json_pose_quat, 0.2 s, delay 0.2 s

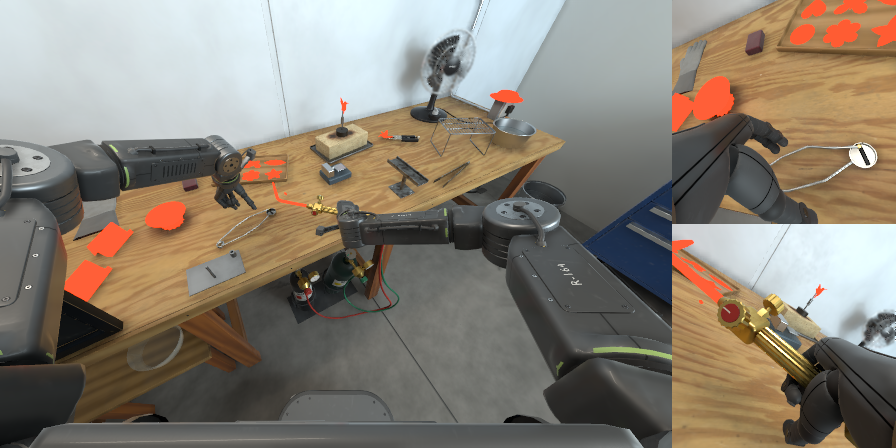R 614 -9 833, 34 13 -93, 94 -3 34, 0, tips -8 21 100, 16 27 69, 8 29 53, -8 26 54, -16 25 56. L 624 281 882, -6 -33 -94, -40 -85 33, 69, tips 13 1 105, 20 -80 106, 6 -80 105, -9 -34 55, -18 -33 50. Base. Head 0 49. Camera 134 1 1359, 66 0 -75, 0 -100 0
{"right": {"position": [0.614, -0.009, 0.833], "rotation": [0.075, 0.698, 0.692, 0.170], "gripper": 0.000, "thumb": [-0.008, 0.021, 0.100], "index": [0.016, 0.027, 0.069], "middle": [0.008, 0.029, 0.053], "ring": [-0.008, 0.026, 0.054], "little": [-0.016, 0.025, 0.056]}, "left": {"position": [0.624, 0.281, 0.882], "rotation": [0.173, 0.963, -0.208, 0.006], "gripper": 0.069, "thumb": [0.013, 0.001, 0.105], "index": [0.020, -0.080, 0.106], "middle": [0.006, -0.080, 0.105], "ring": [-0.009, -0.034, 0.055], "little": [-0.018, -0.033, 0.050]}, "base": [0.000, 0.000, 0.000], "head": [0.001, 0.849]}

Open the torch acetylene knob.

{"right": {"position": [0.602, -0.016, 0.840], "rotation": [0.076, 0.643, 0.754, 0.112], "index": [0.016, 0.025, 0.066], "middle": [0.008, 0.031, 0.052], "ring": [-0.009, 0.031, 0.054], "little": [-0.014, 0.025, 0.054]}, "left": {"position": [0.621, 0.294, 0.852], "rotation": [0.032, 0.948, -0.316, 0.011], "thumb": [0.013, 0.002, 0.105], "middle": [0.006, -0.081, 0.105]}}
